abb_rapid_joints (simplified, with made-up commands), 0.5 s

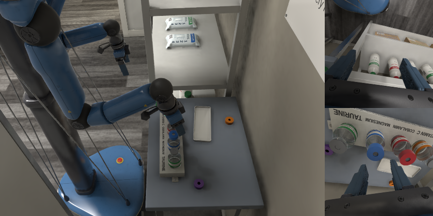R joints 6 -3 123 7 -107 -24, 444 -227 147, 24 9 -97, -36 93 0, 48. L joints 7 -41 140 1 -91 -7, 221 229 93, 15 0 -99, 0 100 0, 94. Torso joints 833. Base. Camera 390 -888 962, 0 68 -73, 100 -5 -4
T_ROB_R: MoveAbsJ [5.9,-2.7,123.2,7.0,-107.1,-24.0], v10, fine, tool0;
T_ROB_R: g_MoveTo 48.3;
T_ROB_L: MoveAbsJ [6.8,-41.1,140.3,0.8,-90.6,-6.9], v10, fine, tool0;
T_ROB_L: g_MoveTo 94.0;
Set_torso [833.1];
Set_base [0.0,0.0,0.0];

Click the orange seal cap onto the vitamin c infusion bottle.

T_ROB_R: MoveAbsJ [-3.0,8.4,104.6,3.9,-97.0,-12.8], v300, fine, tool0;
T_ROB_L: MoveAbsJ [6.8,-41.1,140.3,0.9,-90.5,-7.0], v10, fine, tool0;
